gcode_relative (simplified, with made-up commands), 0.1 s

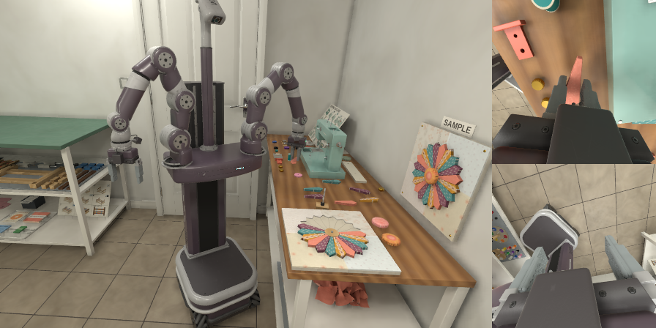R 92 -393 128, 1 0 -100, -56 -83 0, 94. L 39 477 62, -1 0 -100, 80 61 0, 24. Base. Camera 1099 -420 576, -81 44 -38, 47 88 3

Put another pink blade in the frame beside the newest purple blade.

T2 G91 G1 X20.8 Y-13.0 Z2.1 A0.0 B-0.2 C-4.3 S18.5
